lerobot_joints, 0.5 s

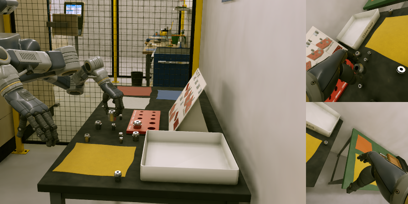R joints -19 106 69 122 -77 -98 -85, 360 -393 213, 0 0 -100, 96 -28 0, 96, tips 15 -12 123, 21 106 124, 4 106 125, -13 107 122, -28 104 102. L joints 55 64 -68 114 59 -85 20, 469 165 111, 0 0 -100, -90 45 0, 33, tips 15 -21 124, 24 -69 125, 7 -69 126, -10 -43 56, -22 -42 51. Torso joints 537. Base. Camera 721 -1202 554, -5 96 -27, 100 6 2
{"right_j1.pos": -19.1, "right_j2.pos": 105.6, "right_j3.pos": 68.7, "right_j4.pos": 121.5, "right_j5.pos": -76.9, "right_j6.pos": -97.7, "right_j7.pos": -85.2, "right_grip.pos": 100, "right_thumb_x.pos": 15.0, "right_thumb_y.pos": -12.0, "right_thumb_z.pos": 123.1, "right_index_x.pos": 21.1, "right_index_y.pos": 105.6, "right_index_z.pos": 124.2, "right_middle_x.pos": 3.9, "right_middle_y.pos": 106.3, "right_middle_z.pos": 125.3, "right_ring_x.pos": -12.5, "right_ring_y.pos": 106.7, "right_ring_z.pos": 121.6, "right_little_x.pos": -28.1, "right_little_y.pos": 104.4, "right_little_z.pos": 102.2, "left_j1.pos": 55.0, "left_j2.pos": 63.8, "left_j3.pos": -68.1, "left_j4.pos": 114.1, "left_j5.pos": 58.8, "left_j6.pos": -84.5, "left_j7.pos": 20.1, "left_grip.pos": 34, "left_thumb_x.pos": 15.3, "left_thumb_y.pos": -21.1, "left_thumb_z.pos": 124.3, "left_index_x.pos": 23.8, "left_index_y.pos": -69.2, "left_index_z.pos": 125.5, "left_middle_x.pos": 6.7, "left_middle_y.pos": -69.0, "left_middle_z.pos": 125.6, "left_ring_x.pos": -10.1, "left_ring_y.pos": -42.9, "left_ring_z.pos": 55.9, "left_little_x.pos": -21.7, "left_little_y.pos": -41.5, "left_little_z.pos": 51.0, "t1.pos": 537.1, "forward.pos": 0.0, "left.pos": 0.0, "turn_left.pos": 0.0}

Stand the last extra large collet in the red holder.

{"right_j1.pos": -19.1, "right_j2.pos": 105.6, "right_j3.pos": 68.7, "right_j4.pos": 121.6, "right_j5.pos": -76.9, "right_j6.pos": -97.8, "right_j7.pos": -85.3, "right_grip.pos": 100, "right_thumb_x.pos": 14.9, "right_thumb_y.pos": -12.0, "right_thumb_z.pos": 123.1, "right_index_x.pos": 21.1, "right_index_y.pos": 105.6, "right_index_z.pos": 124.3, "right_middle_x.pos": 3.9, "right_middle_y.pos": 106.3, "right_middle_z.pos": 125.3, "right_ring_x.pos": -12.6, "right_ring_y.pos": 106.7, "right_ring_z.pos": 121.6, "right_little_x.pos": -28.2, "right_little_y.pos": 104.3, "right_little_z.pos": 102.2, "left_j1.pos": 49.0, "left_j2.pos": 67.9, "left_j3.pos": -65.3, "left_j4.pos": 95.0, "left_j5.pos": 62.1, "left_j6.pos": -78.3, "left_j7.pos": 9.1, "left_grip.pos": 19, "left_thumb_x.pos": 17.3, "left_thumb_y.pos": -43.2, "left_thumb_z.pos": 118.8, "left_index_x.pos": 22.8, "left_index_y.pos": -58.2, "left_index_z.pos": 123.3, "left_middle_x.pos": 6.3, "left_middle_y.pos": -58.4, "left_middle_z.pos": 122.1, "left_ring_x.pos": -10.2, "left_ring_y.pos": -43.1, "left_ring_z.pos": 55.6, "left_little_x.pos": -21.3, "left_little_y.pos": -41.5, "left_little_z.pos": 51.0, "t1.pos": 537.4, "forward.pos": -0.2, "left.pos": 0.1, "turn_left.pos": 0.0}
